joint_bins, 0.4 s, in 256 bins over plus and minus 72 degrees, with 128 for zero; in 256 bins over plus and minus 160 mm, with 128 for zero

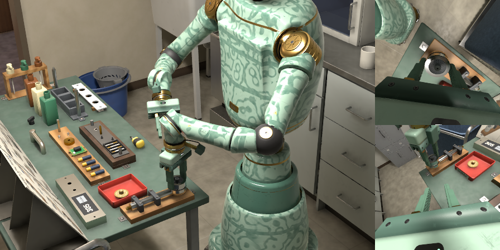R joints 33 36 -53 117 -140 56 -28, 414 -7 128, 28 77 -57, 94 -35 -2, 34. L joints 55 33 -62 94 96 -117 -151, 472 181 68, -1 1 -100, 88 47 0, 57. Torso joints 360. Base. Camera 1173 1668 1220, -39 -77 -50, -88 46 -3

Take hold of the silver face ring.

128 128 128 128 128 128 128 80 130 129 125 127 129 131 178 158 128 128 128 128
